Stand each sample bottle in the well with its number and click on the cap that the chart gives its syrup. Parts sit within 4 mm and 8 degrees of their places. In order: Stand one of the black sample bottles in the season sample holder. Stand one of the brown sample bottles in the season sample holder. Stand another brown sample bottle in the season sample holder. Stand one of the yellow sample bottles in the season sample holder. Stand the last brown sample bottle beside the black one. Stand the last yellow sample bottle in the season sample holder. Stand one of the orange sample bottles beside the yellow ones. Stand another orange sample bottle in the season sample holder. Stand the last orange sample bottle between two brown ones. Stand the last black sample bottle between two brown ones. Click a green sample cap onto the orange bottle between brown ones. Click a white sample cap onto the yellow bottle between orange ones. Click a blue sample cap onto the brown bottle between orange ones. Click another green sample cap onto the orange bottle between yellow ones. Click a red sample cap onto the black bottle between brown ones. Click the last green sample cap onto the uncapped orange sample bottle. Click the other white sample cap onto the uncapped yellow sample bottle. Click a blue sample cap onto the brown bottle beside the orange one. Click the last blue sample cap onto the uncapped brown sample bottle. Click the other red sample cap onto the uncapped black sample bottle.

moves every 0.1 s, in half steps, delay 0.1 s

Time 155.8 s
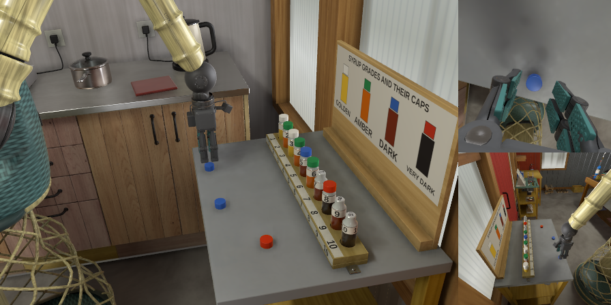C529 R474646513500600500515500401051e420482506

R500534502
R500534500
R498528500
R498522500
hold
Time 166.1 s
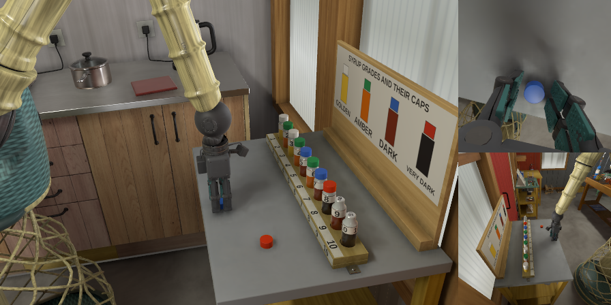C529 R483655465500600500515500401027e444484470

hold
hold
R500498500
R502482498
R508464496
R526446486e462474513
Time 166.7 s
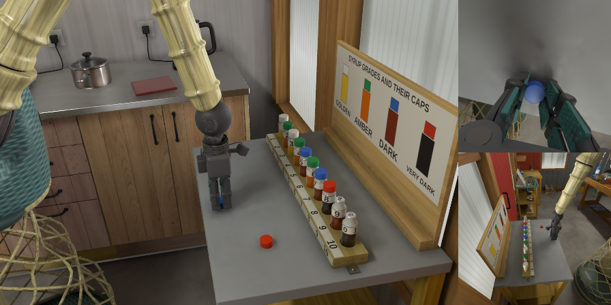C529 R484653465500600500515500401027e441482470

R548436475e464476509
R565438469e478482496
R575448461e496492488
R583458457e510502484
R585462457e516510482
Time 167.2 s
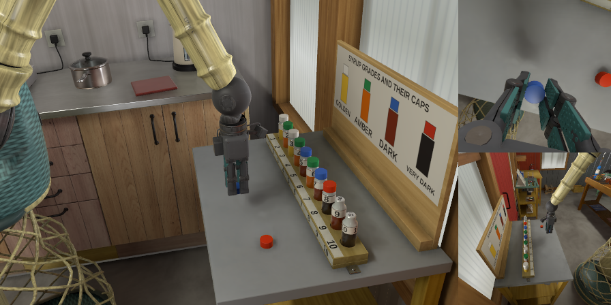C529 R497639458499600501515501401027e437478469

R585468457e522514480
R585472455e528518480
R587474454e532520477
R587474455e532524475
R587474457e534526475
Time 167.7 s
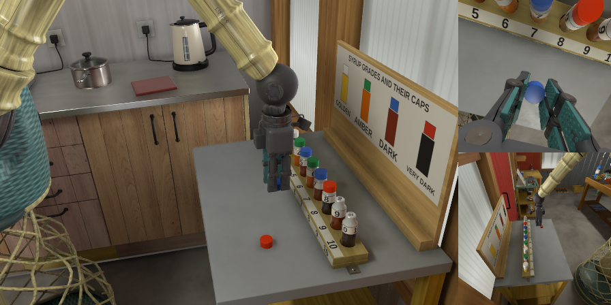C529 R520630446499600500515501401027e443482463

R587476454
R585478457
R581482457
R567484465
R550492475
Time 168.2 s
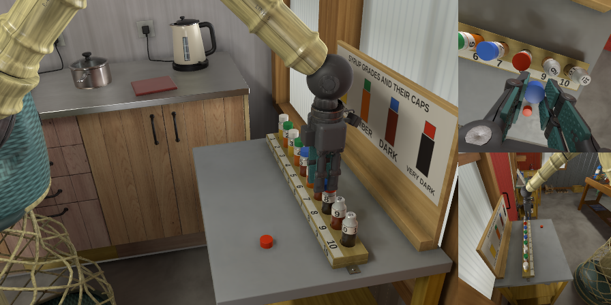C529 R544623433499600500515501401027e453491455

R526506488
R506518496
R498516500
hold
hold
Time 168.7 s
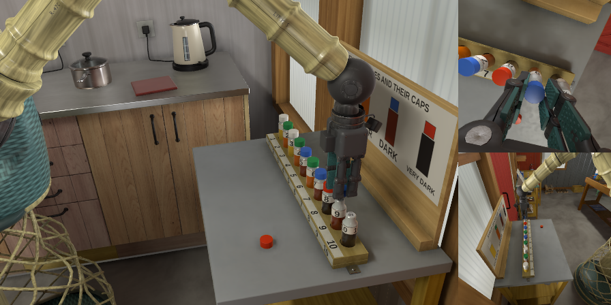C529 R551625430499600500515500401027e458496453

hold
hold
hold
R498498502
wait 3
R500508500
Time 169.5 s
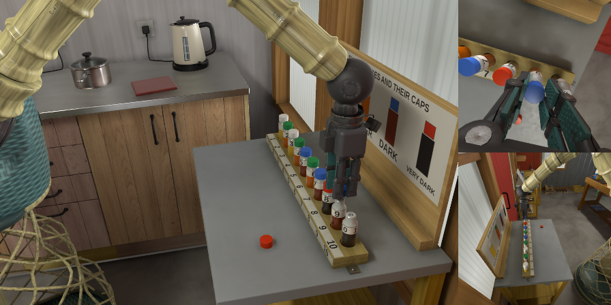C529 R550625430500600500515500401027e458496453

R500520500
R500524500
R500524502
R498524502
R498528500
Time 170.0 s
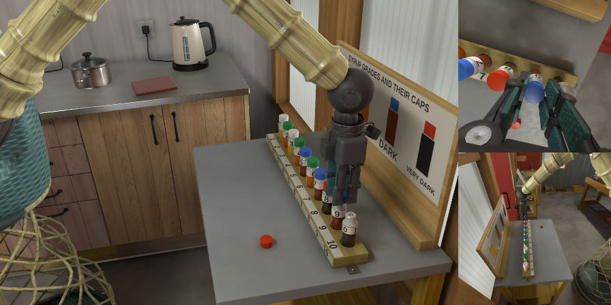C529 R551631430499600500515500401027e460499452

R500524500
R498528500
R500530500
hold
hold
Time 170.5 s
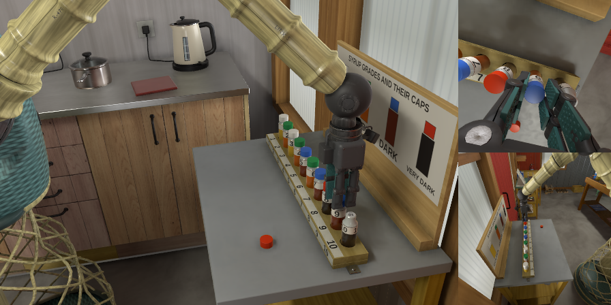C529 R551632430500600500515500401027e461499452

R500508500
R500490500
R500486500
hold
hold
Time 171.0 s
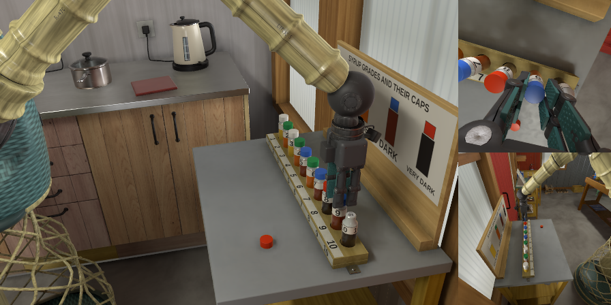C529 R551631430499600500515500401027e460498452

hold
hold
R500504500
R498508502
R498508502
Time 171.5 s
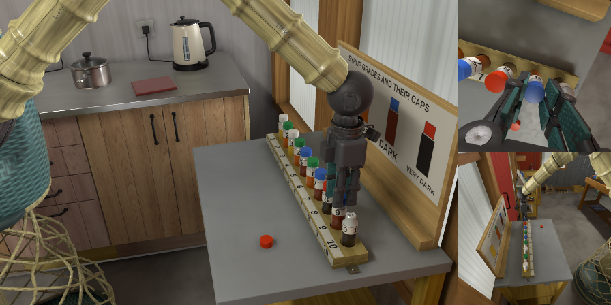C529 R551631430499600500515500401027e460498452

R498504500500500500512
hold
hold
hold
R498494502
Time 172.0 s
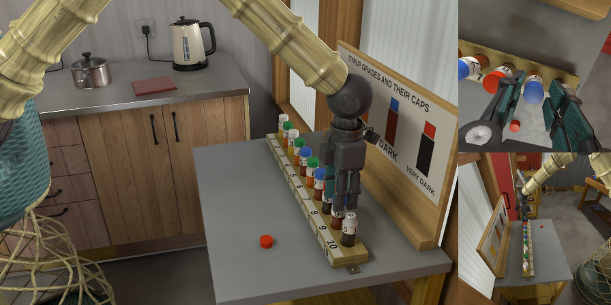C529 R551632430499600500515500401039e461499452

R496480502
R490464500500500500511
R476462498e474470510
R460470497e468466511
R440492495e466464501
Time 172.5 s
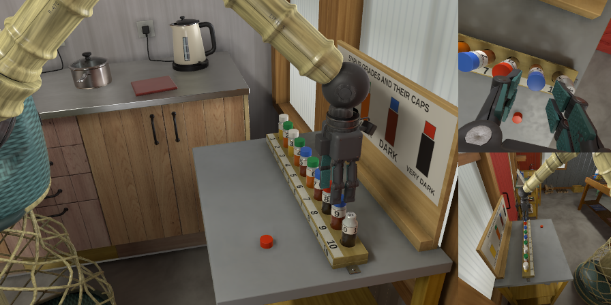C529 R547626430500600500515500401050e457495453

R424514493
R414532493
R412544494
R412552494498500500500
R416552493
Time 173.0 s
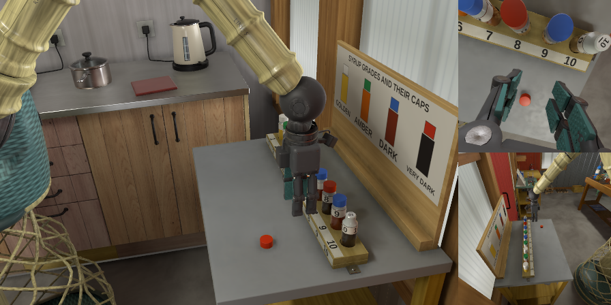C529 R524635427500600500515500401050e449486450

R426548493
R442542495
R462532497
R478524498
R490512500
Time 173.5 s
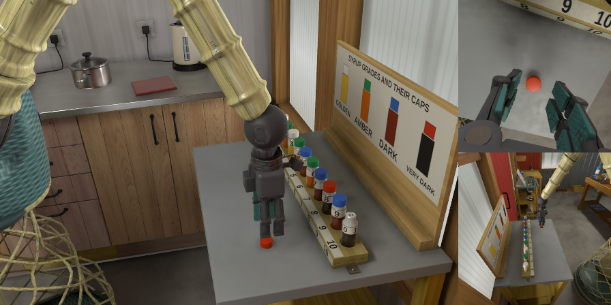C529 R510645426500600500515500401050e449486447

hold
hold
R498512502
R498526500
R500532500
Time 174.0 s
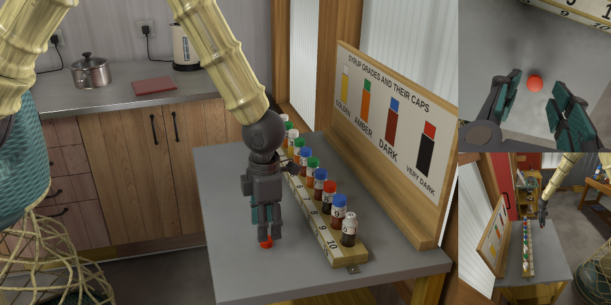C529 R509647426500600500515500401050e450487446

R500532500
R498528500
R498522500
hold
R500502502
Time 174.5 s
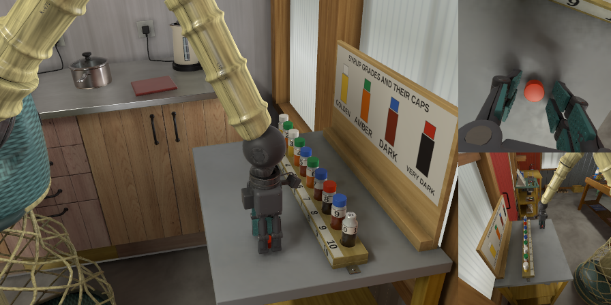C529 R510655426500600500515500401050e455492445

R498498502500500500460
R498498502500500500460
R500498500500500500460
R500500500500500500464
hold
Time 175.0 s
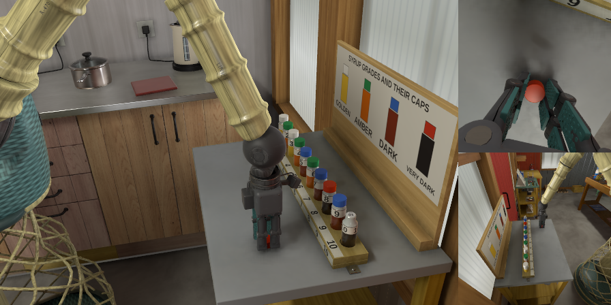C529 R510655426500600500515500401027e455492445

hold
R500496502
R500482502
R502462500
R510438498
R522422494
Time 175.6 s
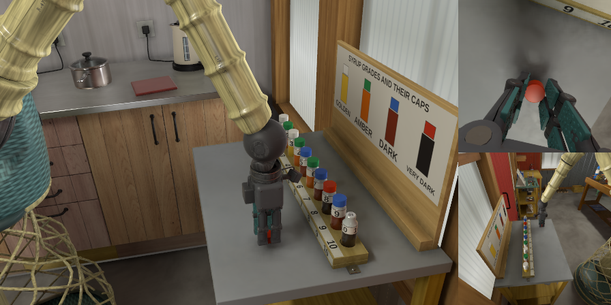C529 R510650426500600500515500401026e453490445

R540418491e470472517
R558424489e482484514
R572438483e498500506
R582450481e514512500
R588464478e526524496
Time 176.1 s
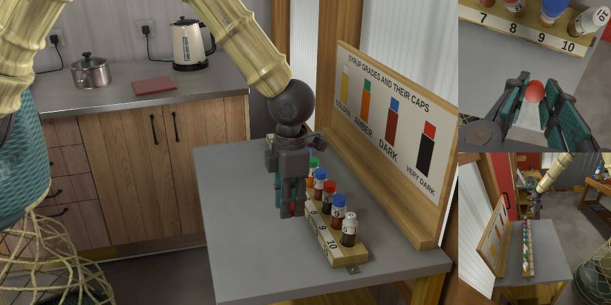C529 R527629422499600500515500401026e448485448

R592470478e532532491
R590476480e536536489
R584478481e536536487
R568488485e532534489
R548496489e524528492
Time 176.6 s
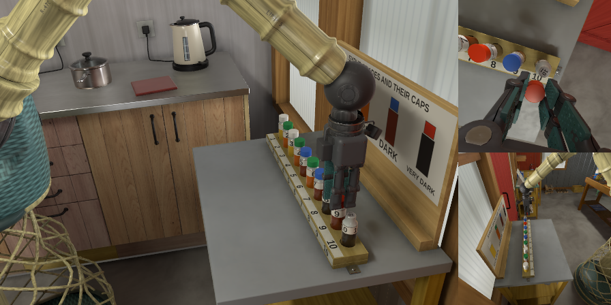C529 R548623417499600500515500401026e455493446

R524508496e516518496
R506518500e510512496
Re506506498
R498504500
hold
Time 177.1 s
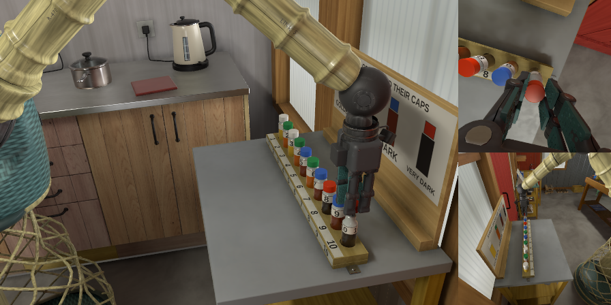C529 R553625416500600500515500401026e460498445

hold
R498510500
R498520500
R498524500
R498524502
R498524502
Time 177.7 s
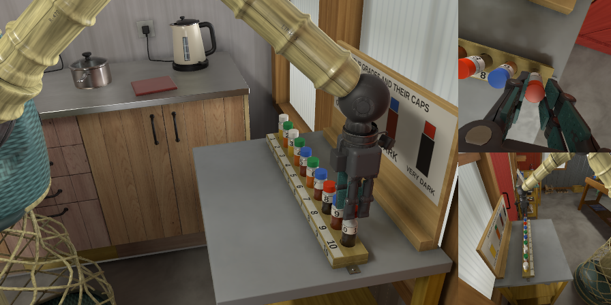C529 R553629416499600500515500401026e461499444

R498524500
R500522500
R500528500
R500530500
hold
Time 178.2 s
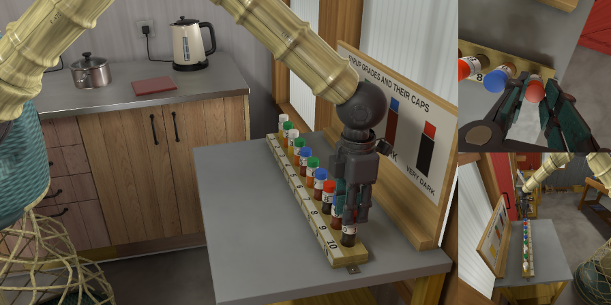C529 R553632416500600499515499401026e463501444

hold
R500510500
R500492500
R500488500
R498488500
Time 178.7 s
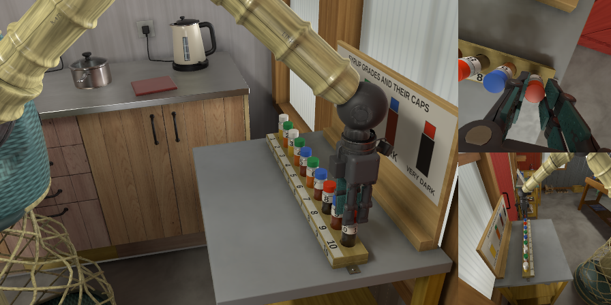C529 R553632416500600500515500401026e462501444

hold
hold
hold
hold
R498502502
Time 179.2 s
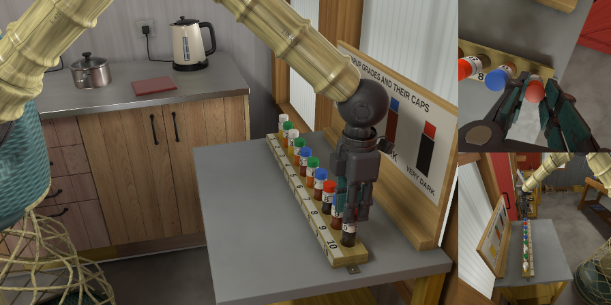C529 R553631416499600500515500401026e462500444

R498506502
R498508502
R500504500500500500513
hold
hold
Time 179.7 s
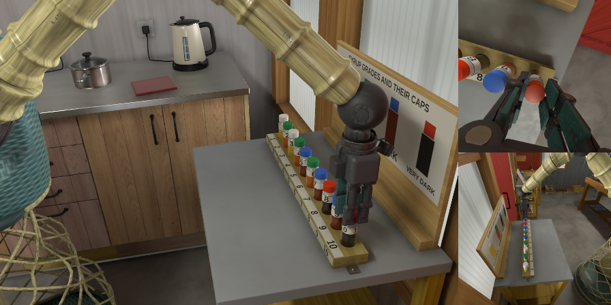C529 R553632416499600500515500401027e462501444

hold
R498496502
R498480502
R498460502500500500540
R498436502e476472508
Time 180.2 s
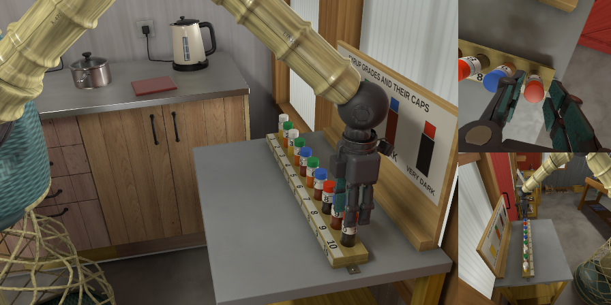C529 R553631416499600500515500401040e462500444

R494418500e468462511
R480414498e458454507
R466422497e452450503
R446436493500500500500e446446503
R430448491e440444501
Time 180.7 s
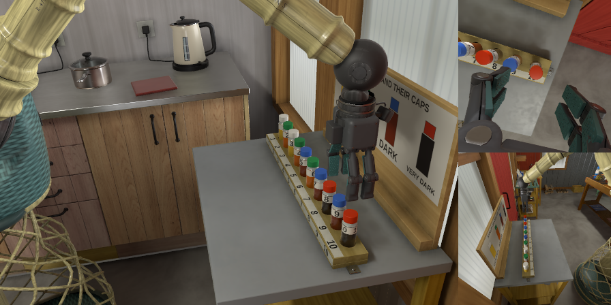C529 R547609415500600500515500401080e449486445

R422456489e438446501
R424464489
R440474493
R460486495
R482494498
